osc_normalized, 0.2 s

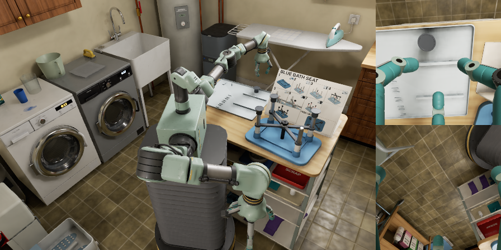R 334 -455 1112, 0 0 -100, 0 100 0, 142, tips 0 -82 147, 71 41 147, -71 41 147. L 387 752 1024, 3 5 -100, 100 0 3, 59, tips 0 37 147, 33 -19 146, -32 -19 146. Base. Camera 300 -960 1952, -20 75 -63, 98 19 -9

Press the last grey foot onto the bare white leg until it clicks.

[0.000, 0.000, 0.000, 0.000, 0.000, 0.000, -1.00, 0.000, 0.000, 0.000, 0.000, 0.000, 0.000, 0.000, 0.000, 0.000, -0.043, 0.076, -0.264, 0.000, 0.000, 0.000, 0.17, 0.000, 0.000, 0.000, 0.000, 0.000, 0.000, 0.000, 0.000, 0.000, 0.000, 0.000, 0.000]
